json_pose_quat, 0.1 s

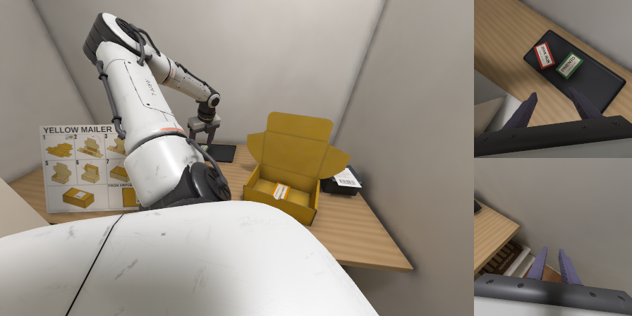R 425 -12 1002, 62 10 -78, 12 -99 -3, 30. L 34 770 950, -24 30 -92, 85 52 -6, 82. Base. Head 80 33. Camera 86 88 1314, 15 83 -54, 98 -18 0
{"right": {"position": [0.425, -0.012, 1.002], "rotation": [0.034, -0.941, -0.053, -0.332], "gripper": 0.030}, "left": {"position": [0.034, 0.770, 0.950], "rotation": [0.184, -0.485, -0.852, -0.072], "gripper": 0.082}, "base": [0.000, 0.000, 0.000], "head": [1.389, 0.576]}

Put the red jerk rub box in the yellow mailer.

{"left": {"position": [0.003, 0.803, 0.952], "rotation": [0.232, -0.435, -0.867, -0.075]}}
